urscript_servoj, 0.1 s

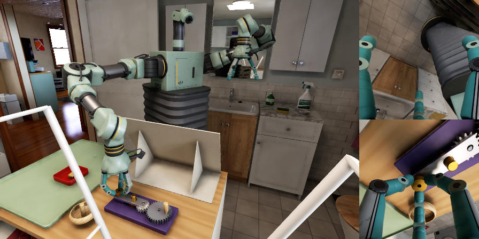R joints 87 79 -113 91 -112 75 -151, 392 -544 64, 0 0 -100, 80 -61 0, 21, tips 0 -19 146, 16 9 146, -16 9 146. L joints 119 36 -85 120 -99 119 -44, 359 134 405, 0 0 -100, 0 -100 0, 142, tips 0 82 147, 71 -41 147, -71 -41 147. Torso joints 475. Base. Camera 942 -725 526, -73 59 -34, 62 78 2
servoj([1.5246, 1.3738, -1.9770, 1.5935, -1.9616, 1.3150, -2.6315]) # right
rq_move(217) # right
set_thumb([0.000, -0.019, 0.146]) # right
set_index([0.016, 0.009, 0.146]) # right
set_middle([-0.016, 0.009, 0.146]) # right
servoj([2.0781, 0.6305, -1.4860, 2.0903, -1.7301, 2.0825, -0.7675]) # left
rq_move(0) # left
set_thumb([0.000, 0.082, 0.147]) # left
set_index([0.071, -0.041, 0.147]) # left
set_middle([-0.071, -0.041, 0.147]) # left
set_torso([0.475])
set_base([0.000, 0.000, 0.0000])

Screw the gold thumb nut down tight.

servoj([1.5301, 1.3735, -1.9815, 1.5933, -1.9604, 1.3166, -2.0308]) # right
rq_move(243) # right
set_thumb([0.000, -0.005, 0.140]) # right
set_index([0.001, 0.000, 0.138]) # right
set_middle([-0.001, 0.000, 0.138]) # right
servoj([2.0792, 0.6303, -1.4861, 2.0890, -1.7297, 2.0834, -0.7688]) # left
set_base([0.000, 0.000, -0.0002])
